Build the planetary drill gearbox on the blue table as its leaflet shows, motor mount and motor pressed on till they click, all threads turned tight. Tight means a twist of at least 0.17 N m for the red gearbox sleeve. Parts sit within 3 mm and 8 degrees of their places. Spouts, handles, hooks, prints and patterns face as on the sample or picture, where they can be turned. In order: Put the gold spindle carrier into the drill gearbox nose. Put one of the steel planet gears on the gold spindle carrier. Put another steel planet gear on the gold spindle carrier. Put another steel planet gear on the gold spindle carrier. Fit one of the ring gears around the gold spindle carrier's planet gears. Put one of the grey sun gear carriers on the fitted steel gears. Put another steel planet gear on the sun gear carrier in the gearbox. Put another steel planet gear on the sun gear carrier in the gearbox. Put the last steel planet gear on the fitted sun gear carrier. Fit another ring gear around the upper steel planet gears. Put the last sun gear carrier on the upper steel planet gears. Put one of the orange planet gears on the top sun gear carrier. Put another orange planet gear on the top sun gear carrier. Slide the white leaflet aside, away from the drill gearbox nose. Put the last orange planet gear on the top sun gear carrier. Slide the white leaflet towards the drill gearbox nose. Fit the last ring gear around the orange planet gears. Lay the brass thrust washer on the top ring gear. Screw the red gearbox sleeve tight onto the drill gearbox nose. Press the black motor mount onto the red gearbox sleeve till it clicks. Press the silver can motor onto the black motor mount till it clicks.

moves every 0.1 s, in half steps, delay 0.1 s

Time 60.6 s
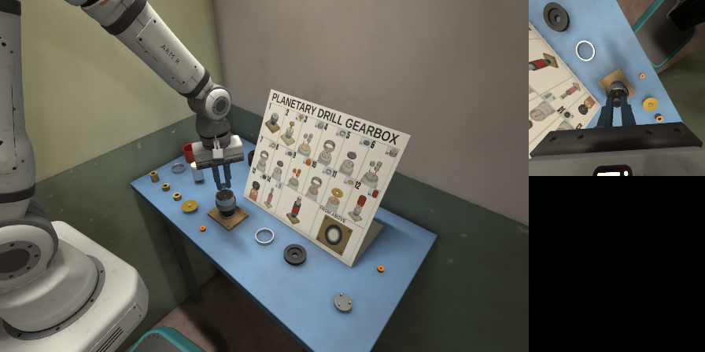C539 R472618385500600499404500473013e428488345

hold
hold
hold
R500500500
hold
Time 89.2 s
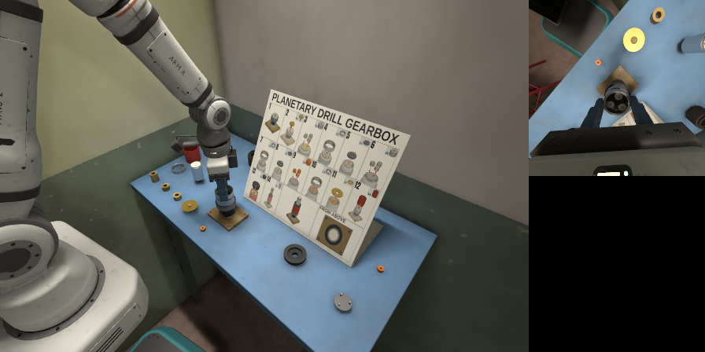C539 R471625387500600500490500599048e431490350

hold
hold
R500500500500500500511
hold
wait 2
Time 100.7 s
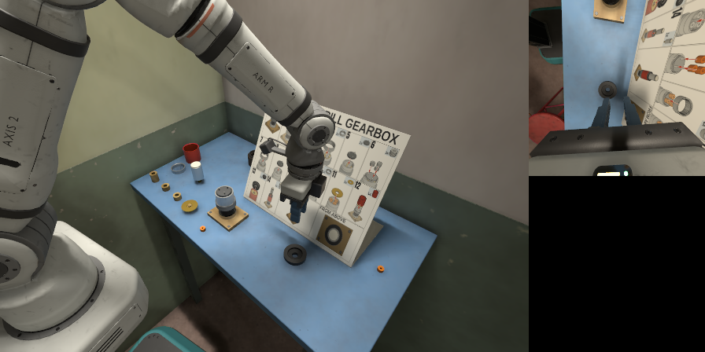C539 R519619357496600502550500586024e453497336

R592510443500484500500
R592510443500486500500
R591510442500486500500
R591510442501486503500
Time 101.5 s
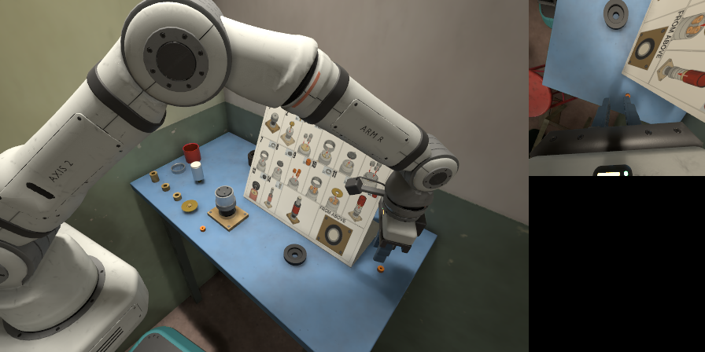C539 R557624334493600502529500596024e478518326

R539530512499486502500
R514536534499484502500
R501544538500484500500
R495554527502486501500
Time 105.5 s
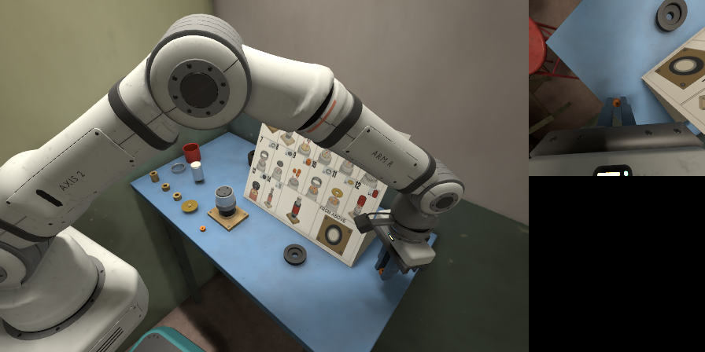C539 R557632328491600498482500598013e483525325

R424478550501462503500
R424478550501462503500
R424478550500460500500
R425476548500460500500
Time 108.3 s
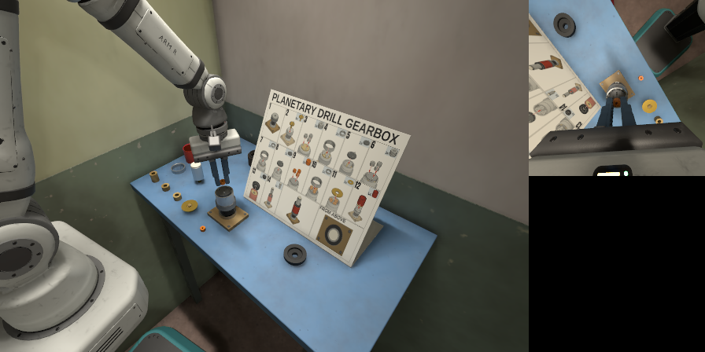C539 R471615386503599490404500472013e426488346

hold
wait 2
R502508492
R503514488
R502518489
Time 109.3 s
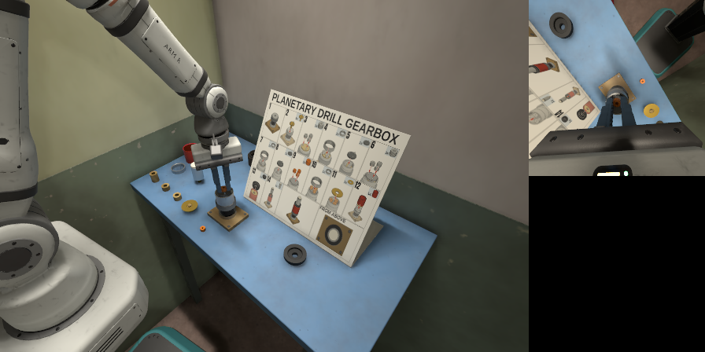C539 R472620384503599490404500472013e428489348

R500510500
R500508500
R500506500
hold
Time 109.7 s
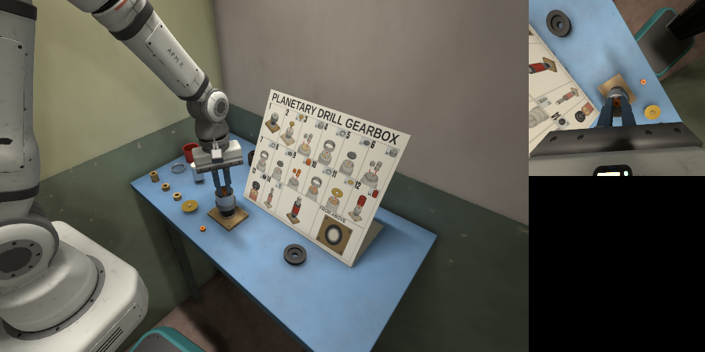C539 R472622384503599490404500472013e430490349

hold
R500500500
hold
R500500500500500500511
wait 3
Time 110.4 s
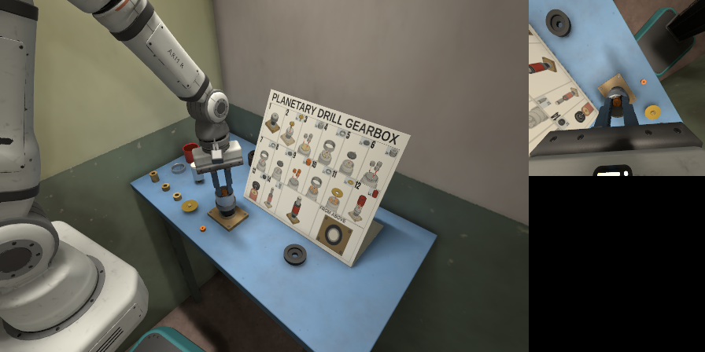C539 R472622384503599490404500472018e430490350

R498498499
R498490499
R498478499502502501500
R495468497502514501500
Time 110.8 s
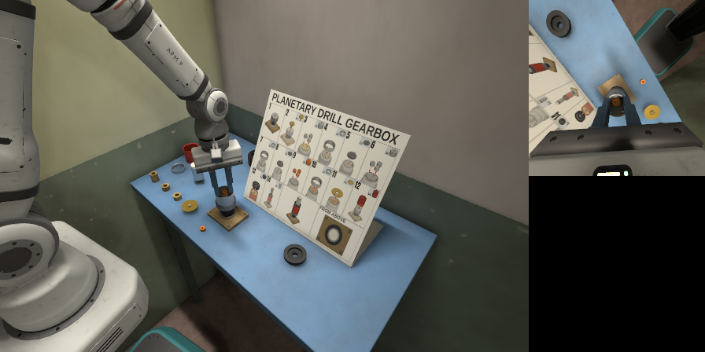C539 R472622384503599490404500472024e429490349

R486466492502530501500
R472486485504546500500
R458512477504558500500
R450540470504562500500
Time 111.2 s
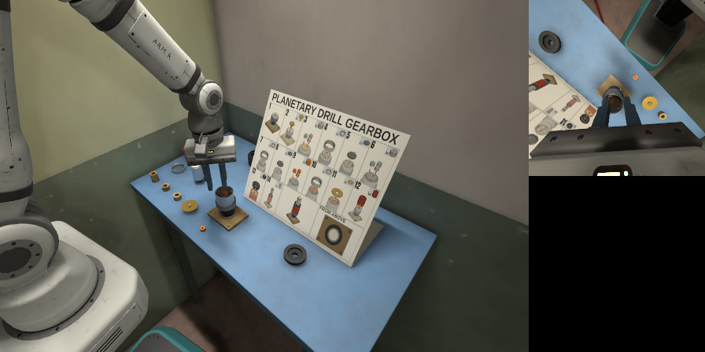C539 R467617382501600493400500497024e425487344

R446560470506562501500
R453574474505562499500
R465576481505562499500
R478568489505560499500
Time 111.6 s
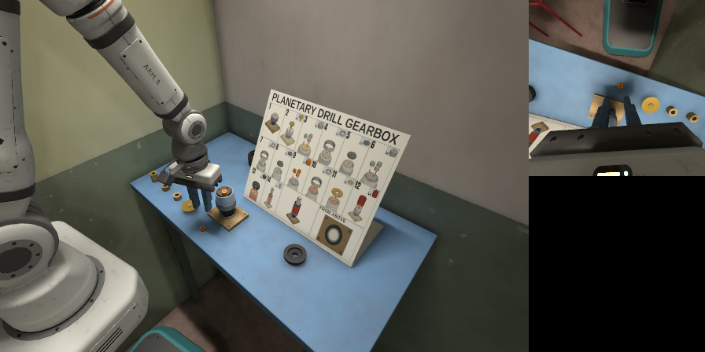C539 R457630376499600496409500542024e426488346

R490556494505560499500
R497538498504550498500
R498522499501536498500
R500510500501518498500
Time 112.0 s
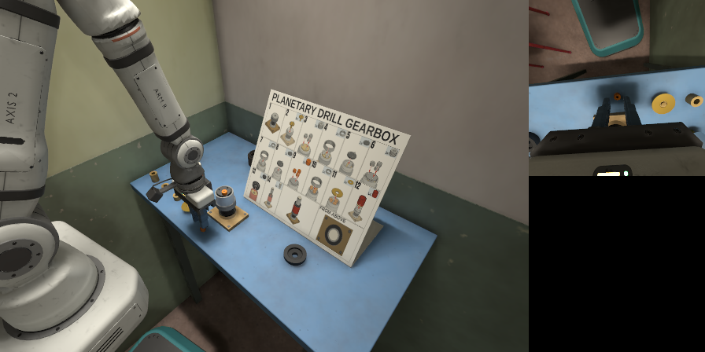C539 R455641375499600500433500574024e434493354

hold
hold
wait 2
R500506500
R499514502
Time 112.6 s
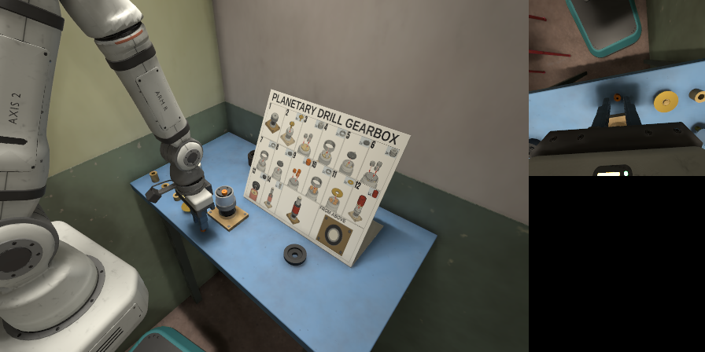C539 R455641375500600500436500577024e435494355

R501524503
R501528503
R500522500
R498514499
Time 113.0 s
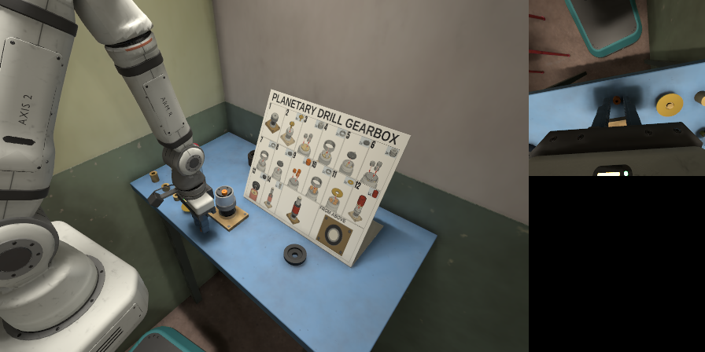C539 R455646376500600500436500577024e438497359

R500506500
R500502500
hold
R500502500500500500486
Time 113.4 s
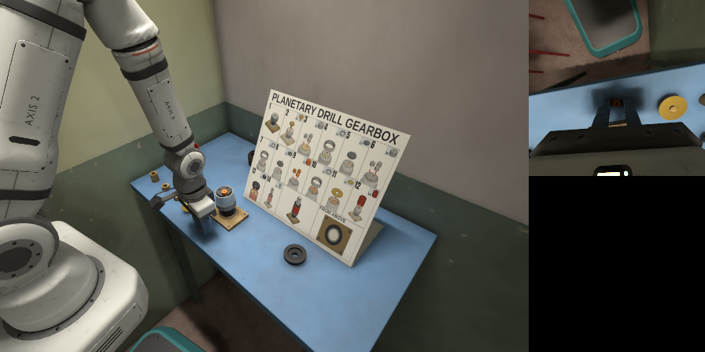C539 R455648375500600500436500577024e439498360

hold
hold
hold
hold
hold
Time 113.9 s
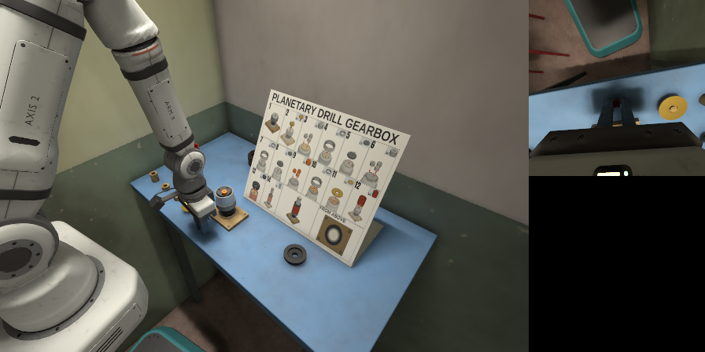C539 R455648375500600500436500577012e439498360

R500500500
R500490500500500500497
R498474499
R498448499
R502426501
R509410505500498500500
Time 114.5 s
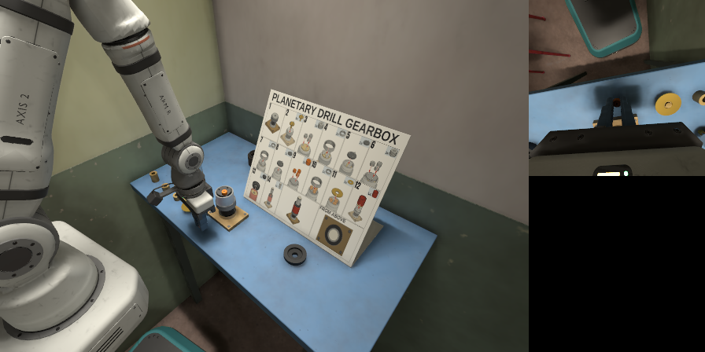C539 R455642375500600500436500577012e435494356

R518404513500494500500
R532408524500494500500
R546420537500494500500
R557440546500494500500
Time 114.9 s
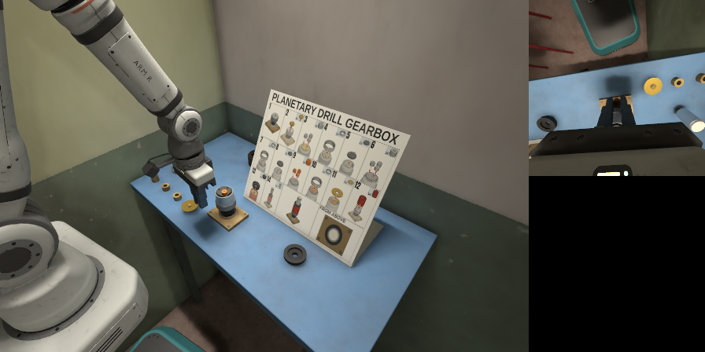C539 R458622378500600500434500575012e423486342

R560458548500494500500
R554474542500494500500
R542488535500494500500
R525502520500494500500
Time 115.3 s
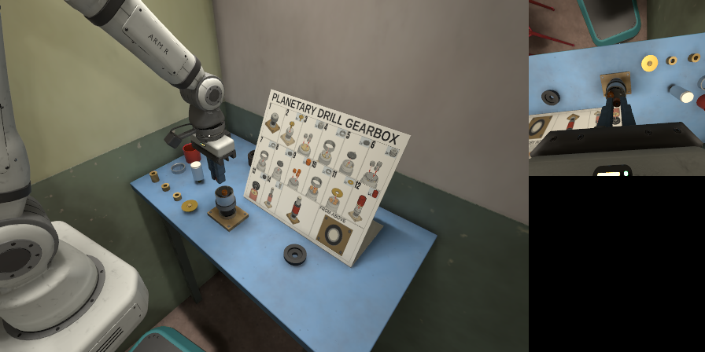C539 R470612387500600500431500572012e424486342

R511512509500496500500
R505514503
R502512501
R500510500
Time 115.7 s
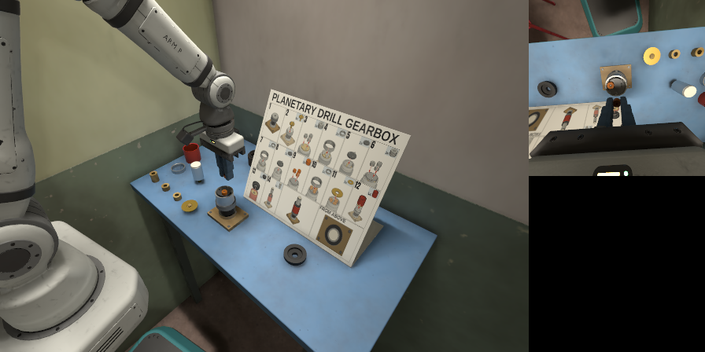C539 R474614390500600500428500570012e427488346

R498508499
hold
R500502500
hold
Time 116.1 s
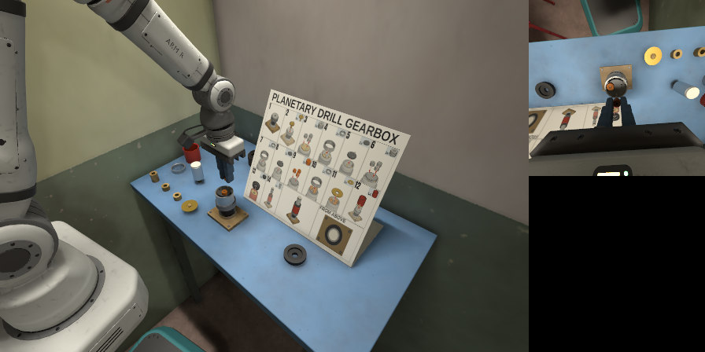C539 R474616390500600500429500570012e428488346

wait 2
R498506496
R496514495
R498518496
R498516499
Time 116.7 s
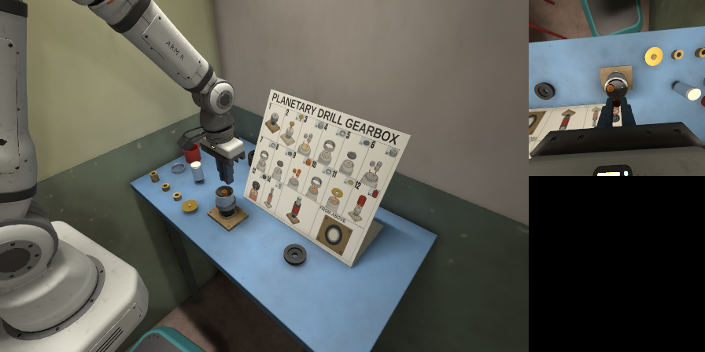C539 R473617390500600500429500570012e429489347

R500514500
R498512499
R500512500
R500510500
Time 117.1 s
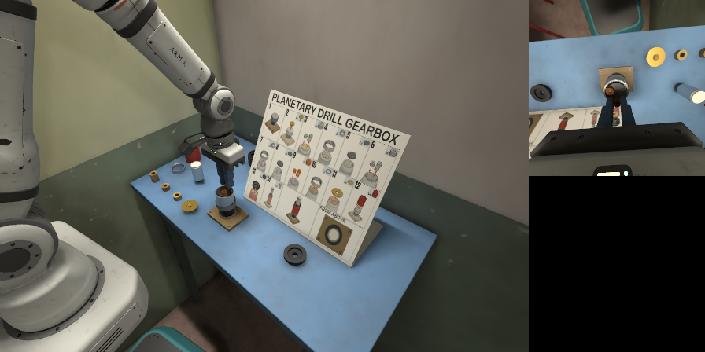C539 R473620390500600500429500570012e430490348

R500508500
R500506500
hold
hold
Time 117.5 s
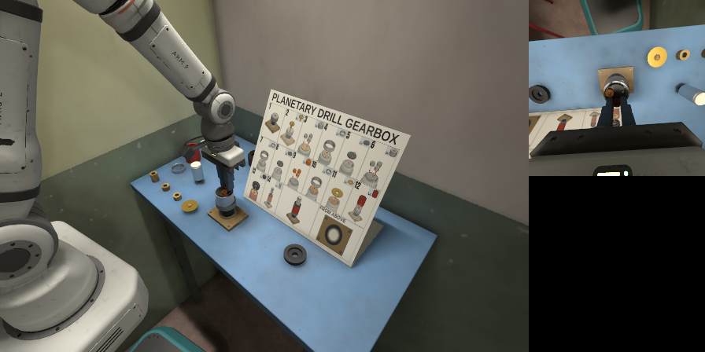C539 R473622390500600500429500570012e431490350

hold
R498500499500500500512
hold
hold
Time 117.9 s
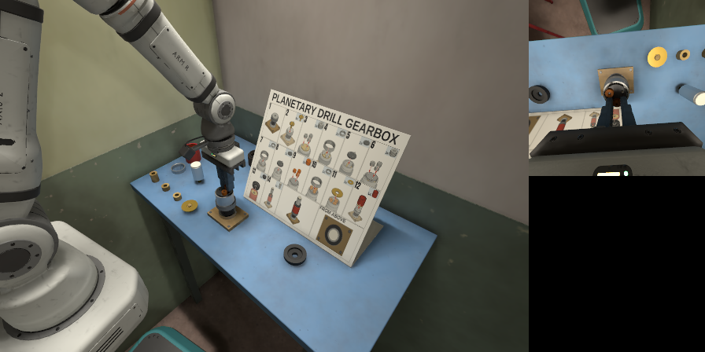C539 R473622390500600500429500570018e431490350

hold
R500498500
R500488500
R502476501
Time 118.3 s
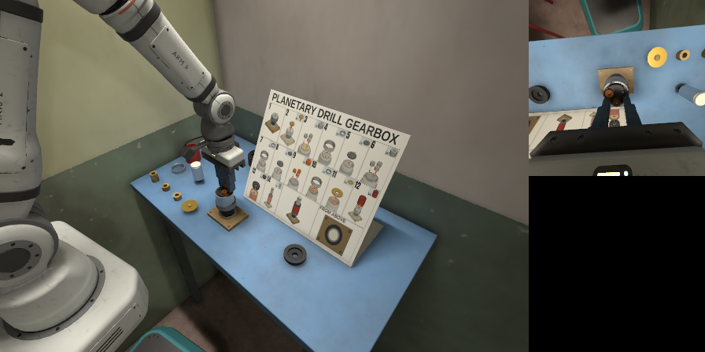C539 R473622390500600500429500570024e431490350

R505468508501506494500
R509470517501514487512
R513482533500526477500
R519494546500534469500
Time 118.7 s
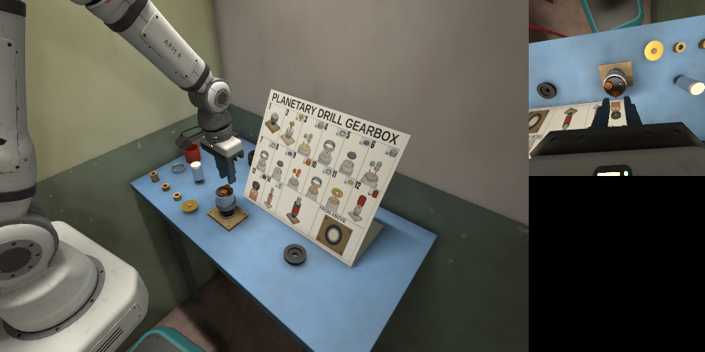C539 R474617391504600501432503573025e428488347

R524498554500540465500
R525496552498542464500
R524492549496544465500
R525490548493544465500
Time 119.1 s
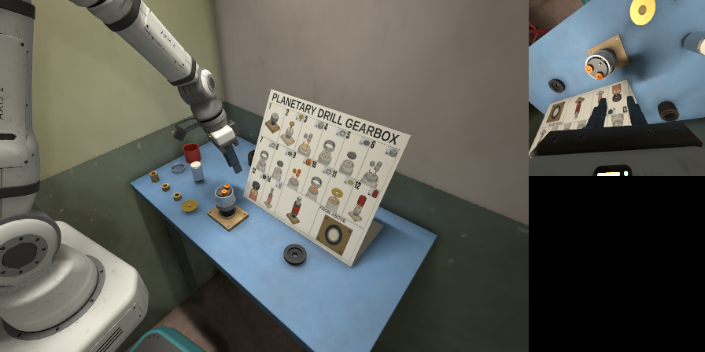C539 R480615403531595493461519590036e425490354

R523488547490546466500
R523484544488548465500
R524482542487548467500
R522480541486548468500
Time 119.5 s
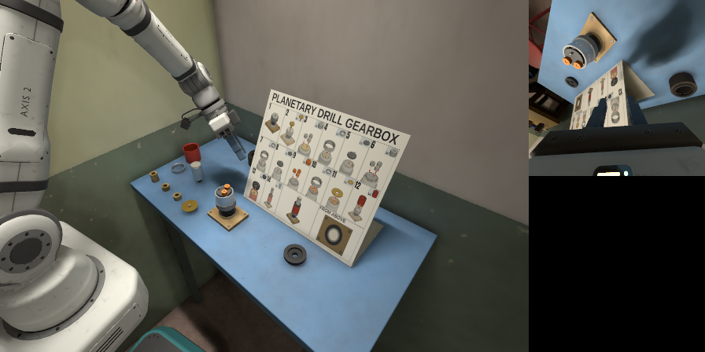C539 R484613411546585475494531595036e425497368

R521478538484550469500
R521476536482552471500
R519478527479552473500
R519484516479550476500
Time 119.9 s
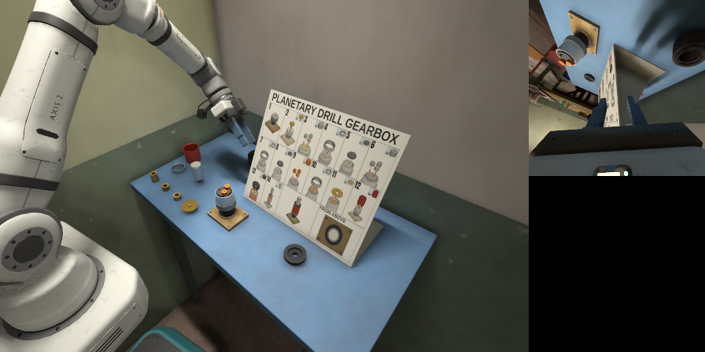C539 R489608420548568444541539583036e429510384

R519502495484538481500
R523516474490524489500
R524524461496512495500
R521526461
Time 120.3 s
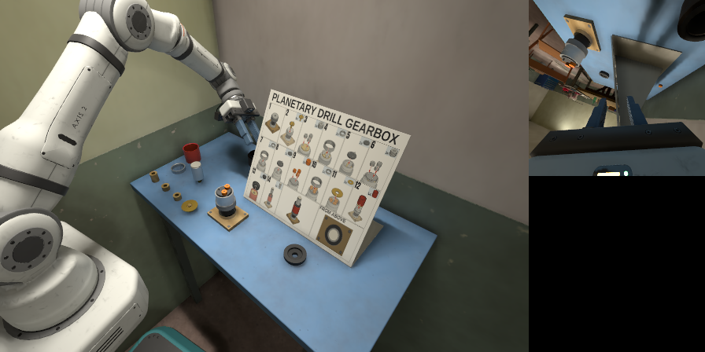C539 R493609418539556427564541565036e435523393

R516522470
R510514480
hold
hold
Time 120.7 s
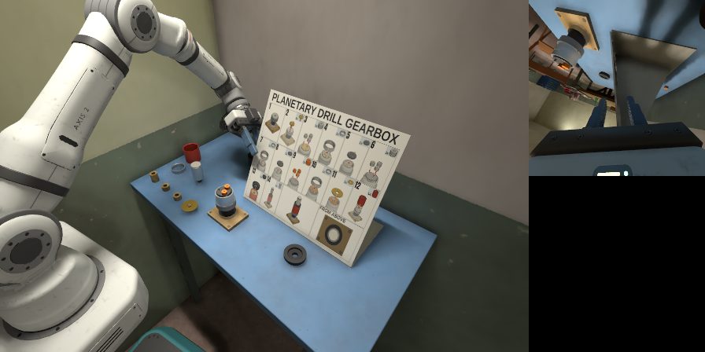C539 R496613413539556426564541565036e438523391

R500500500
hold
hold
R500500500500500500464
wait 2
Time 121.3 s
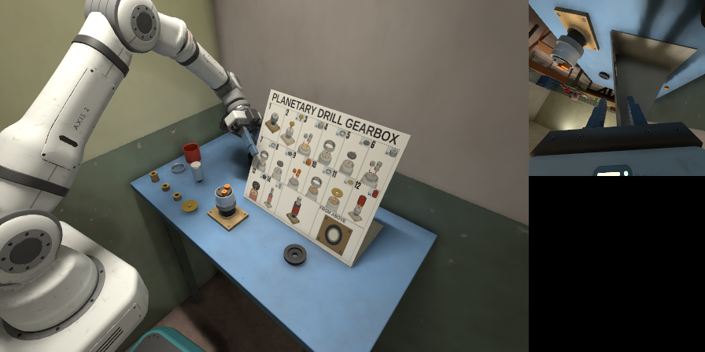C539 R496613413539556426564541565034e438523391

hold
hold
hold
hold
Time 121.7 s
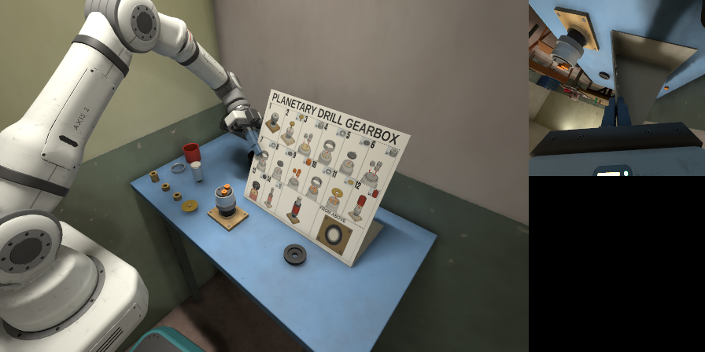C539 R496613413539556426564541565003e438523391

hold
R501500498
R508500491
R516498484
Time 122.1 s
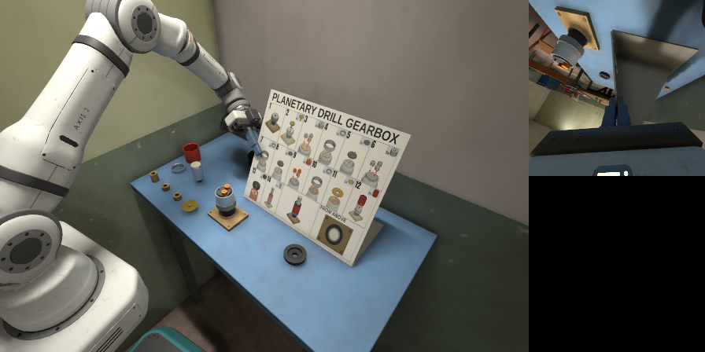C539 R496613413538555426564542565002e438523391

R525498478
R528498473
R536498463
R545498457
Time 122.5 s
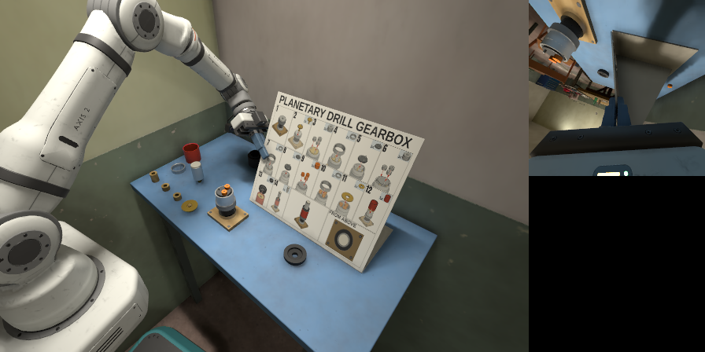C539 R502613407538556427564541565002e440522389

R549498453
R550498451
R551498449
R551498449
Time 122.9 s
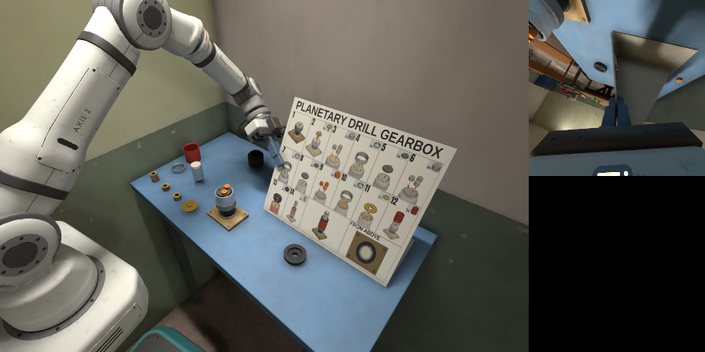C539 R512613397538556427564541565002e446520384

R551498449
R550498451
R551498449498500496500
R550498451
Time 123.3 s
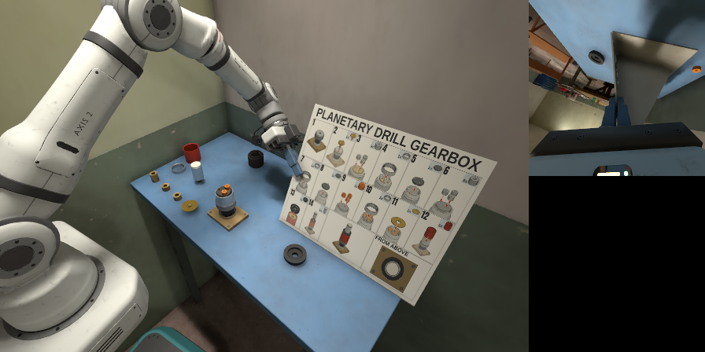C539 R523613386538557427564541565002e452519378

R547498453
R542498457
R536498463
R532500470
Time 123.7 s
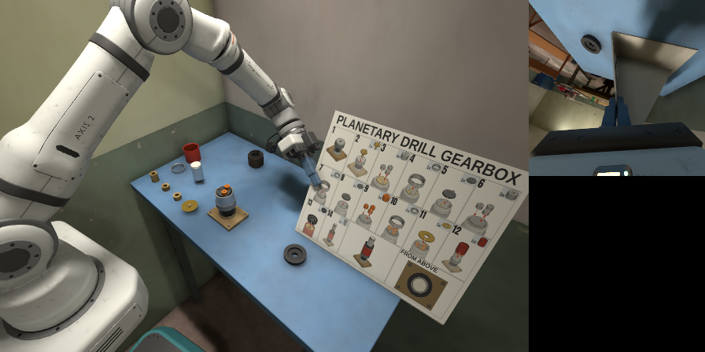C539 R532613377538557427564541565002e457519373

R525500478
R516500484
R508500491
R502500497498500496534
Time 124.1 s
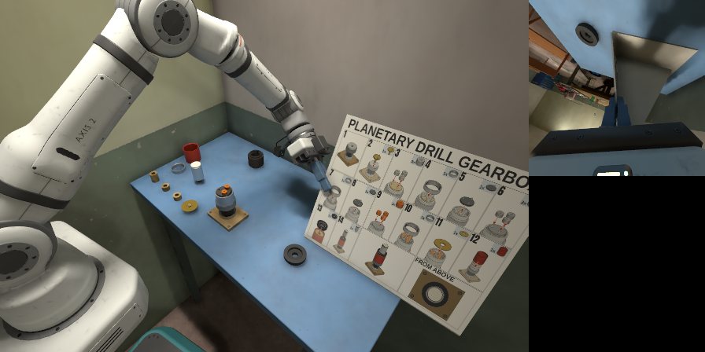C539 R537613373538557427564541565002e460519370

R501500498
hold
hold
hold
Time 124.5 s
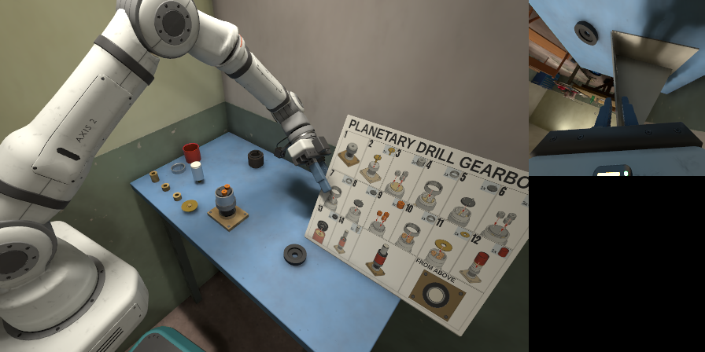C539 R537613372539556426564541565022e460519370

hold
hold
hold
R490500508
R481500516
